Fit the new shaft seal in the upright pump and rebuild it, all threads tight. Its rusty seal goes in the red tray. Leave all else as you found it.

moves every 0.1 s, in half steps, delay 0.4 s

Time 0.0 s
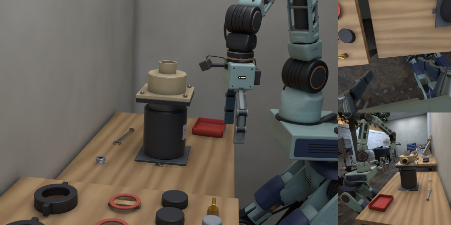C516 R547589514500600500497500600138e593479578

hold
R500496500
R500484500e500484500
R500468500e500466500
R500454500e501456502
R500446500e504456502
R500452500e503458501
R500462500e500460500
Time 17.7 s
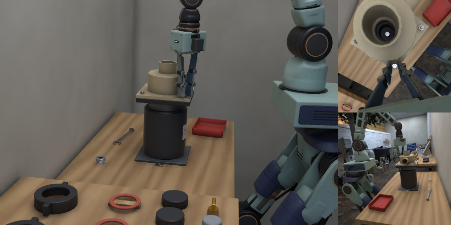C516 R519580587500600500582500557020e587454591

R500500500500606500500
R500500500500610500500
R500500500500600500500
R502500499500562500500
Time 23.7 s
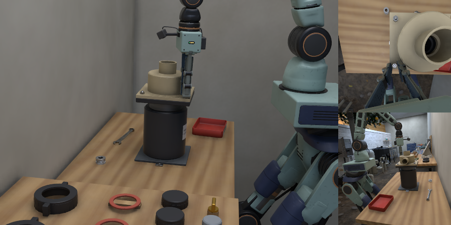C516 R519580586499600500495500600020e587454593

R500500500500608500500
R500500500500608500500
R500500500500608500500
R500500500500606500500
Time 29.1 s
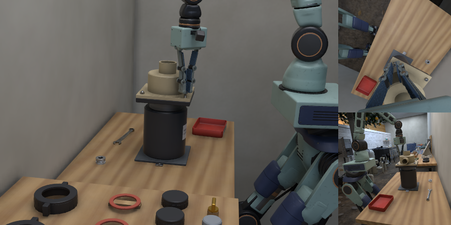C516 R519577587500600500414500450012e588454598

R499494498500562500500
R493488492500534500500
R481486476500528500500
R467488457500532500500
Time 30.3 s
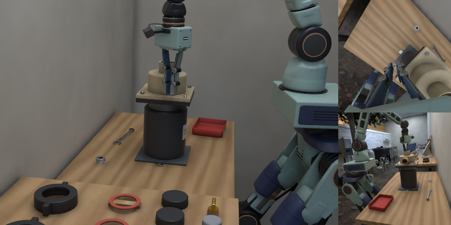C516 R506576569500600500430500571012e576458591

R480594475499536503500
R484596481499536503500
R489598486499536503500
R492600491498536501500
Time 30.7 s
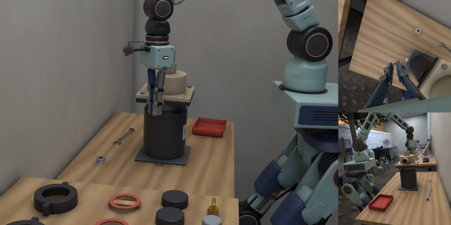C516 R496590557500600500451500587012e561468583

R494598494498534501500
R498592497499532503500
R499578498501528502500
R500560500500520500500
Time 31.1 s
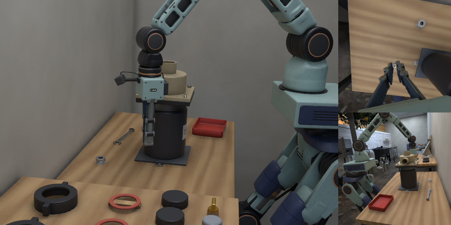C516 R492611552500600500477500597012e549479576

R500540500500512500500
R500526500
R500512500
hold
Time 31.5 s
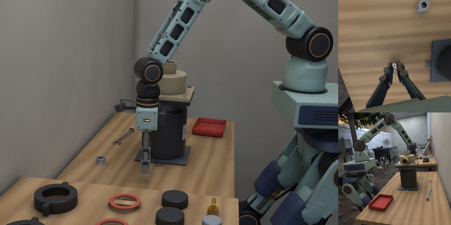C516 R491631551500600500501500600012e541491569

hold
R500502500500500500510
R500502500500500500508
hold
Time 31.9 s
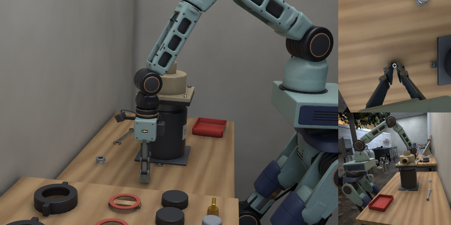C516 R491637551500600500506500600012e539496568

hold
R500496500
R500486500500502500500
R500474500500508500500
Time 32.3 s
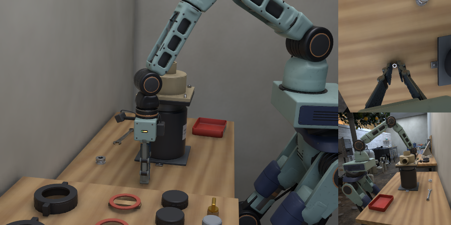C516 R491637551500600500507500600020e539496568

R500466500500516500500
R501460502500526500500
R499452503500534500500
R499444503500536500500
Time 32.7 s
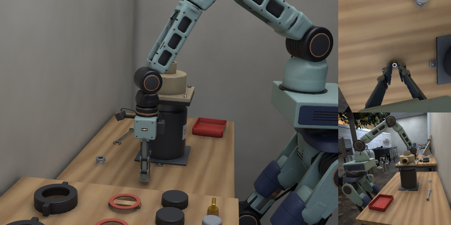C516 R491635551500600500508500600020e540495568

R499442503500538500500
R499444503500538500500
R498442504500538500500
R499444505500538500500
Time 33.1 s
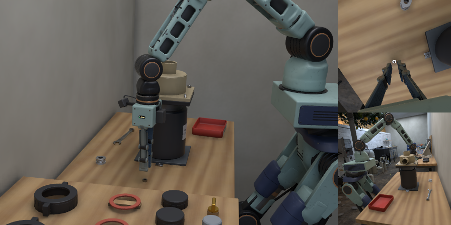C516 R491626551500600500528500596020e544489568

R500444507500538500500
R501444509500538500500
R499444510500538500500
R498444513501538497500
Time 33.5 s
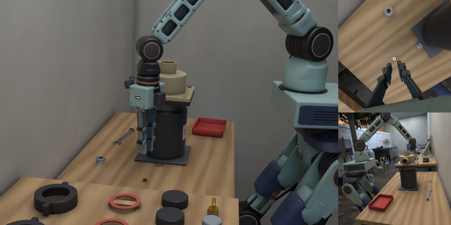C516 R491613552499600500555501584020e551481567

R497446514501538497500
R496446516500538500500
R498446520500538500500
R497448525500538500500
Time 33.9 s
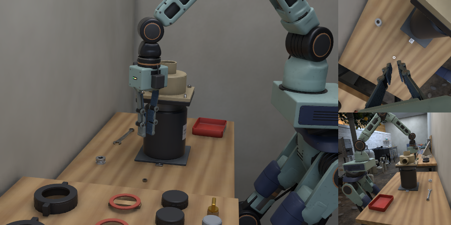C516 R491601554499600500576501565020e557475567

R493452527500536500500
R494454532500538500500
R494458536502538499500
R494464541502538499500
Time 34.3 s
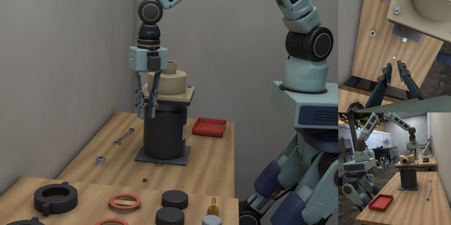C516 R490589558499600500592501540020e562470569

R493470546500538500500
R491476552500538500500
R492482554500538500500
R492484554500538500500
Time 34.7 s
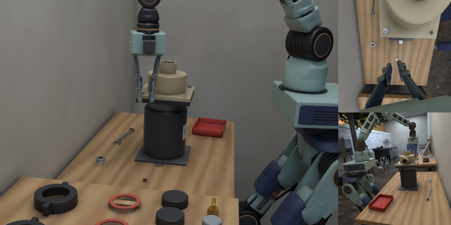C516 R489579565499600500599501513020e566467571

R491486555500538500500
R491490555500536500500
R491494552500538500500
R494500544500538500500
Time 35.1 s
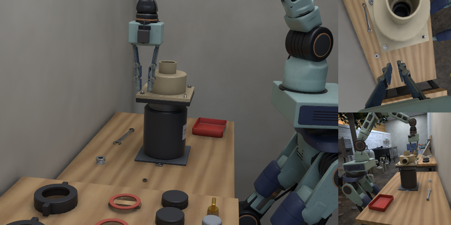C516 R488574576499600500599500483020e567466573

R495506531502536499500
R497510514502530499500
R499510505500524500500
R501506502500514500500
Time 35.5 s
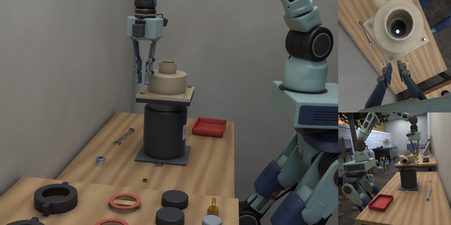C516 R486572588499600499590500455020e566466576

R500502500501506502500
hold
R500500500500500500500
hold
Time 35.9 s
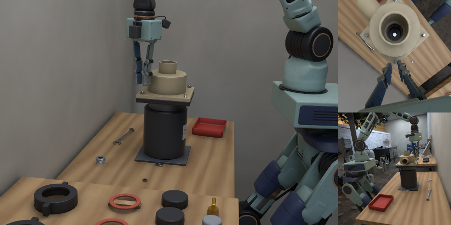C516 R485574591500600499578500438020e564467575

hold
R502512499500496500500
R503524501500494500500
R501526502
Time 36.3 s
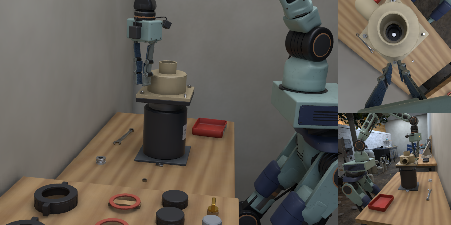C516 R485574591499600500577500437020e564467575

R498522501500498500500
R499518498
R500516500
R500508500
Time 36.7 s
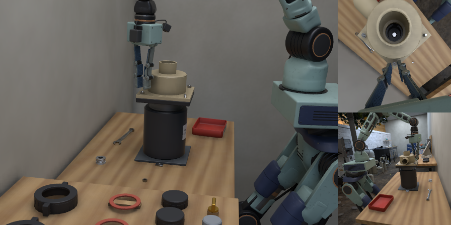C516 R486577591500600500579500439020e563468575

hold
hold
R500500500500500500480
hold
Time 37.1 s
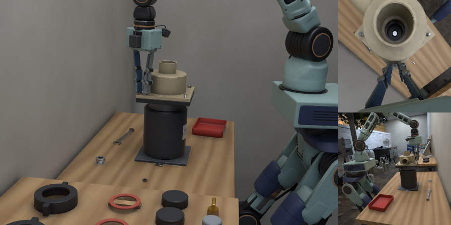C516 R485581591500600500579500439020e561469575

hold
hold
hold
hold
R500500500500476500500
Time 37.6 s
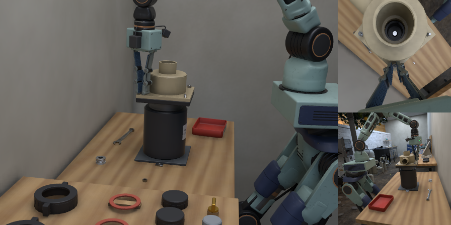C516 R485581591500600500579500439013e561469575

R500500500500436500500
R500500500500408500500
R500500500500398500500
R502500499500396500500
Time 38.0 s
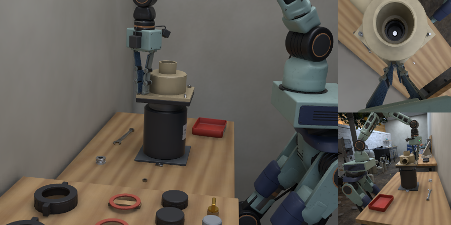C516 R485581591500600500581500441012e561469575

R502500499499398498500
R502500499499400498500
R502500499500400500500
R503500501500398500500
